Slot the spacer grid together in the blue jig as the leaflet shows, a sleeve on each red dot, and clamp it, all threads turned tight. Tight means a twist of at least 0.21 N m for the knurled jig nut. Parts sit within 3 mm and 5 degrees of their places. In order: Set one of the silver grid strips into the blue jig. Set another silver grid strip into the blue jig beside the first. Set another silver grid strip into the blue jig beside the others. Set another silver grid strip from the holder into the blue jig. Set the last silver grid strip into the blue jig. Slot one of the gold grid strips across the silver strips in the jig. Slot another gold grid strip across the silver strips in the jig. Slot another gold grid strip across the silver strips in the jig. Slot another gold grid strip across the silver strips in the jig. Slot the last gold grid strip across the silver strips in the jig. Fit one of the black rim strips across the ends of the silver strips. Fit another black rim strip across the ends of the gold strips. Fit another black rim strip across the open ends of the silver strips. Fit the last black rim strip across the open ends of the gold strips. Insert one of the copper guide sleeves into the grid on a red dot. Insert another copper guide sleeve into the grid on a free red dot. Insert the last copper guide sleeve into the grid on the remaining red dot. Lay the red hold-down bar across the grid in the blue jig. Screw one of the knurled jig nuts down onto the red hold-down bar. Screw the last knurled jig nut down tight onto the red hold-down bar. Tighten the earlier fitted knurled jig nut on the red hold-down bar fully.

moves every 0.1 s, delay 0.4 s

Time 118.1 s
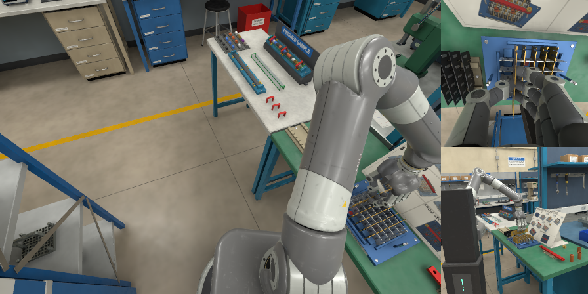C554 R642677324504600491535490407000t500490675i530509677m500509677r470509677e557554329

R500505500
R500505500
R500505500
R500505500
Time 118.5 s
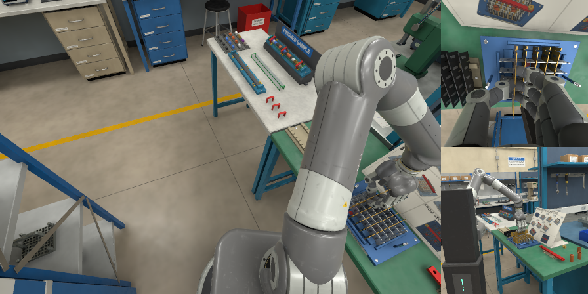C554 R642680324504600492535491407000t500490675i530509677m500509677r470509677e558555329

R500505500
R500505500
R500505500
R500505500
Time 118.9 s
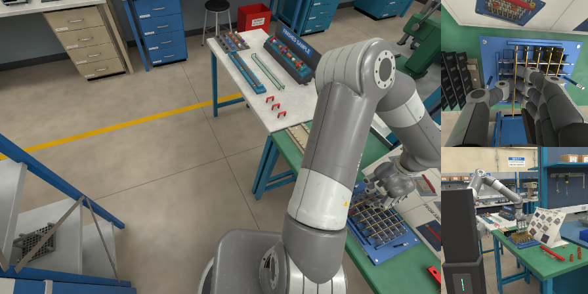C554 R642682324504600492535491407000t500490675i530509677m500509677r470509677e559556330

R500505500e501505503
R500504500e501505503
R500504500
R500505500
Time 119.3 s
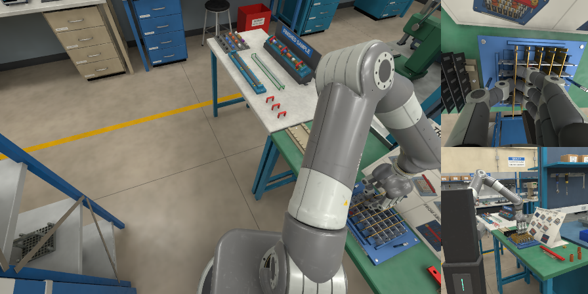C554 R642685324504600492535491407000t500490675i530509677m500509677r470509677e560557331

R500505500
Rt500524487i500485493
hold
hold
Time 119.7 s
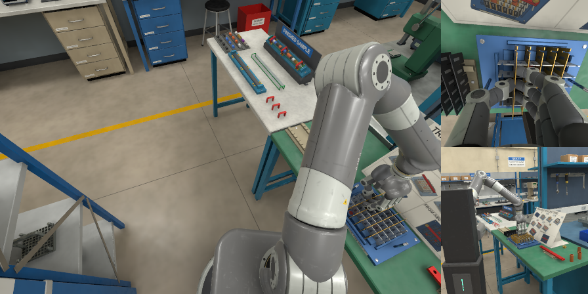C554 R642686324504600492535491407000t500490675i530509678m500509677r470509677e561559332

Rt500512494i500492497m500493497r500493497
Rt500501500i500499500m500499500r500499500
Rt500499500i500502500m500502500r500501500
Rt500498500i500502500m500502500r500502500
R500501500r500502500
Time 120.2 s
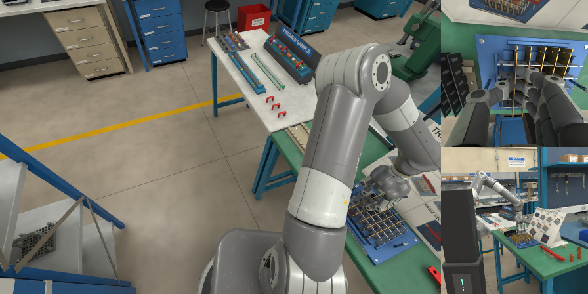C554 R642687324503600492536491407000t500490675i530509678m500509677r470509677e561559332

hold
R500494500t500500499i500501500m500501500
R500481500r500501500
R498471506
